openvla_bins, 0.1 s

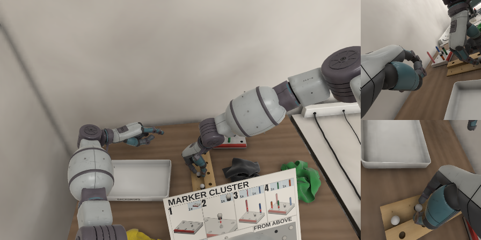R 76 218 1092, 28 82 49, -70 -18 69, 12, tips 21 35 153, 23 81 155, 9 55 93. L -146 99 1122, 47 45 76, -70 71 2, 0, tips 44 -96 117, 40 -136 150, 8 -50 80. Base. Camera 931, -6 -74 -66

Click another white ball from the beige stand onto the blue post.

128 128 129 128 128 128 30 128 128 128 128 128 128 128 128 128 128 128 128 128 128 128 0 128 128 128 128 128 128 128 128 128 128 128 128
